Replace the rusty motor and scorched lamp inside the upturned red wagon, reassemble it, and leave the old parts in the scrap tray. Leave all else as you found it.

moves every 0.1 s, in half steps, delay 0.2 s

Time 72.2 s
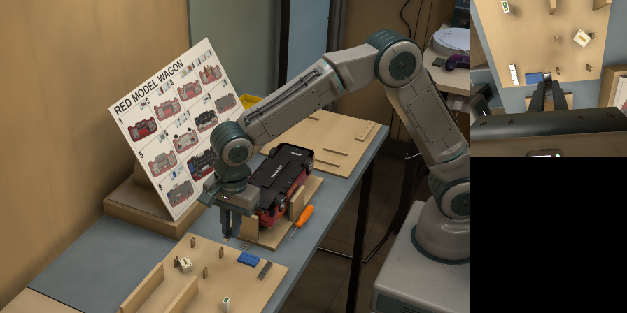C535 R495730501499600502412498547012e574638529

R496552485
R499546496500500500500
R500536500
R498522501
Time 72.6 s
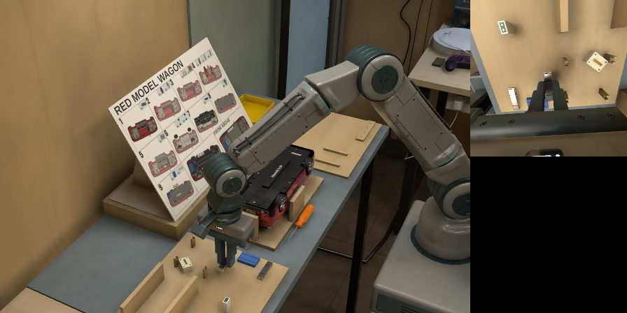C535 R493744495500600500412500547012e564644526

hold
R501502502500500500512
hold
hold
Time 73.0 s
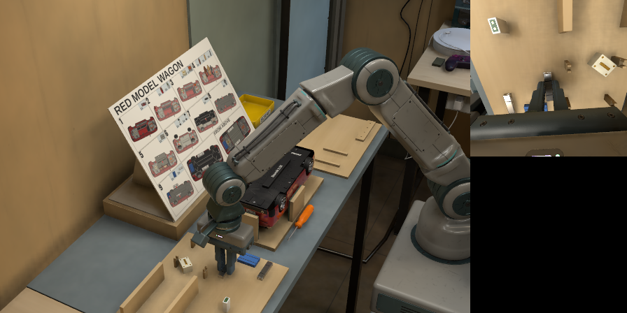C535 R493747495500600500412500547023e563645526

hold
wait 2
R501482502500502500500
R503464503500504500500
R511444507499518498500
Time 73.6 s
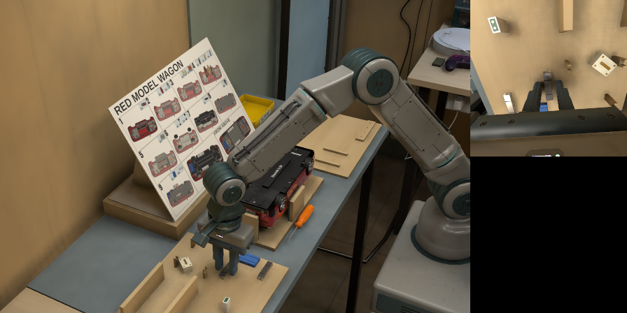C535 R493746495500600500412500548024e564645526

R519434511497538497512
R534436519495564494500
R544446523491584492500
R547450526489592493500
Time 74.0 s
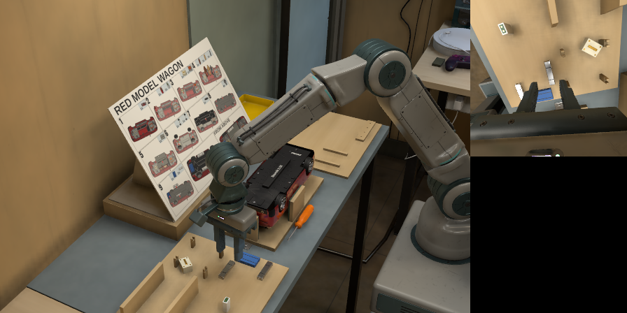C535 R497733497502600498428503569036e571639527

R547450526488594494500
R547452526487594497500
R544458526486594499500
R543468527486594501500
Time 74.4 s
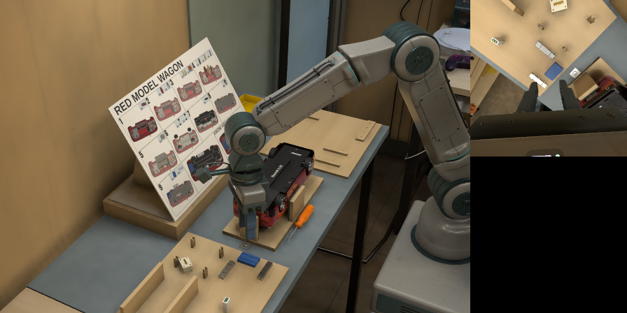C535 R506723503501599488488512599036e586632529

R541478529487596503500
R541488529488596504500
R540494530489594506500
R541500531491594508500
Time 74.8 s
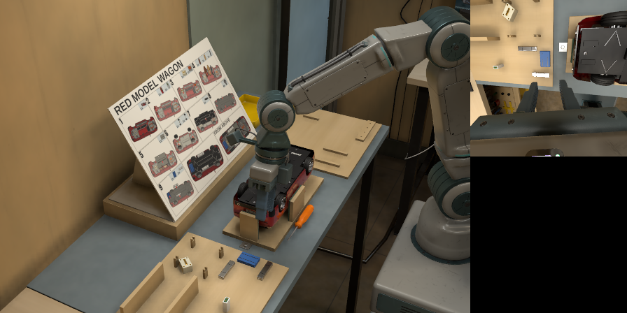C535 R515718508488598483554521581036e603626530

R540502534492594509500
R540506534494596512500
R542510536496596511500
R542512536497594513500
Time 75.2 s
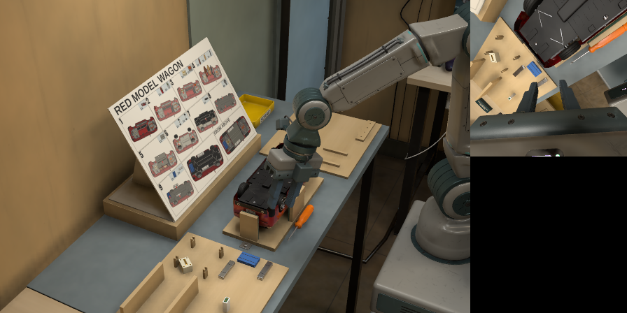C535 R523718514474596490589528535036e616624531

R542512536499590511500
R535516531500576510500
R527526524503558507500
R516540513503534503500
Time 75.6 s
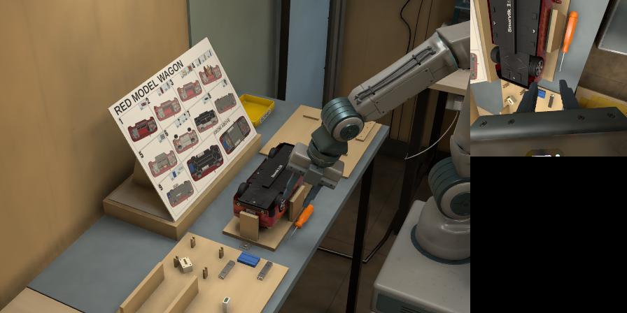C535 R532721522465593510589537473036e628624530

R507552505
R501558502
R500558500
R500550500
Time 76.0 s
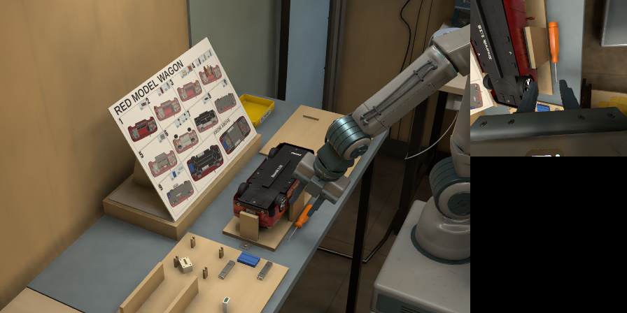C535 R534731525466592519581539456036e624624528

R500540500
R500524500
hold
hold
